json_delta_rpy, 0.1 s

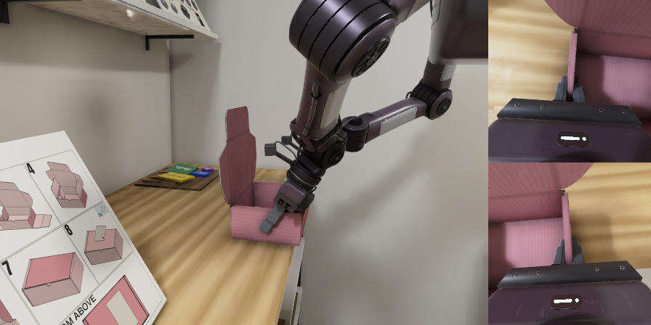R 459 -97 825, 56 9 -82, 15 -99 0, 9. L 418 125 839, 52 8 -85, 16 -99 0, 9. Base. Camera 168 856 1137, 38 -90 -20, -92 -39 2

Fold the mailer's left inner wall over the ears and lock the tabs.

{"right": {"position": {"x": 0.1, "y": -0.6, "z": -0.1}, "grip": 0.00}, "left": {"position": {"x": 0.6, "y": 0.2, "z": -3.9}, "rotation": {"roll": -0.1, "pitch": -0.4, "yaw": 0.1}}}
